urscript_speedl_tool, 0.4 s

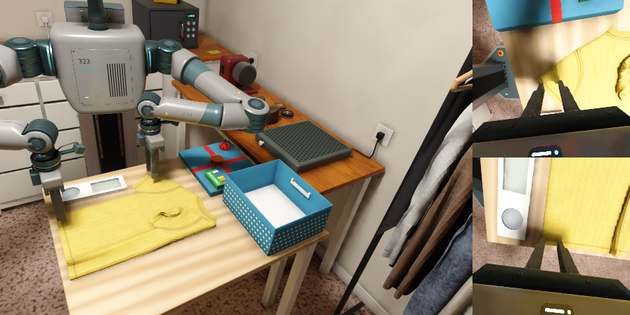R -440 727 701, 1 100 -1, 54 -1 -84, 31. L -218 727 937, 1 100 -1, 53 -1 -84, 37. Base. Camera 765, 7 56 83, 99 -12 0

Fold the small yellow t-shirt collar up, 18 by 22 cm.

speedl(in_tool([0.001, -0.003, 0.001, 0.00, 0.00, 0.00]), a=5) # right
rq_move(193) # right
speedl(in_tool([0.000, -0.002, 0.000, 0.00, 0.00, 0.00]), a=5) # left
rq_move(181) # left
set_base([0.000, 0.000, 0.000])
